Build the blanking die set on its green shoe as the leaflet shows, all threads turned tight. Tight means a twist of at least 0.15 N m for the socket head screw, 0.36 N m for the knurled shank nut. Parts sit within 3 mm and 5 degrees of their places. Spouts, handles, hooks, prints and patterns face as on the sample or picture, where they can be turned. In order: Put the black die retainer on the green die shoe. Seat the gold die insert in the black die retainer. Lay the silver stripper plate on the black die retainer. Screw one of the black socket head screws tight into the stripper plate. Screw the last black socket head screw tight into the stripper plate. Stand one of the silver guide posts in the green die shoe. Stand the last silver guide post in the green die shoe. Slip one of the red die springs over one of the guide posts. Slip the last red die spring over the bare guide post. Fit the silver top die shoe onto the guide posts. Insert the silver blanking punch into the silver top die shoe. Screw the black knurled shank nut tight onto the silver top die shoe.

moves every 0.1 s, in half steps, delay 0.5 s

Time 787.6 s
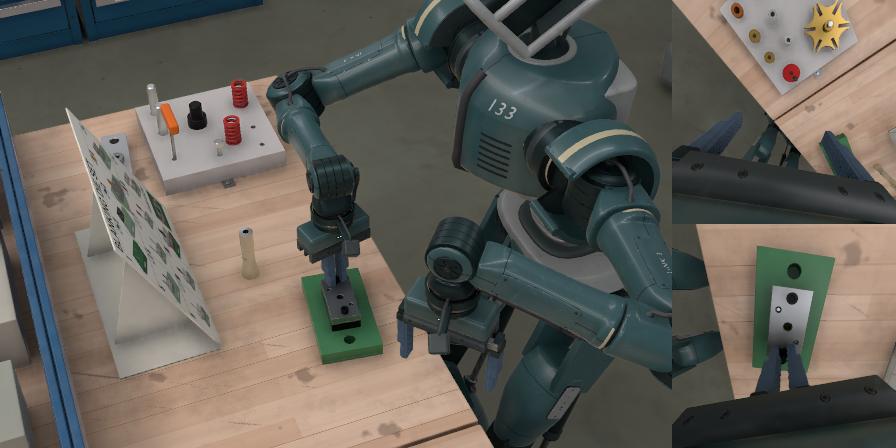C542 R490824569499600500415499447011e475784641 L530781483500600500412500548110e598750462

R500500502500450500500
R500502502500410500500
R500502502500392500500
R500500502498390500500
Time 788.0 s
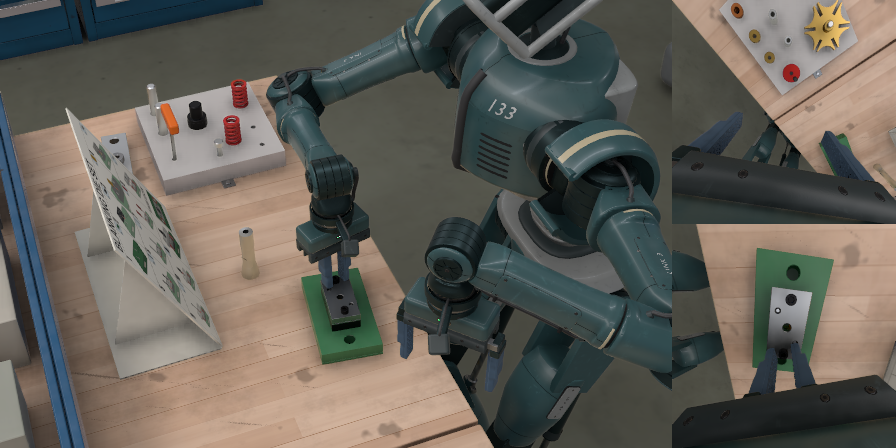C542 R490824569500600500415500448021e475784641 L530781483500600500412500548110e598750462

R500498500498390500500
R500500500498390502500
R500500498498390502500
R502500500500390500500
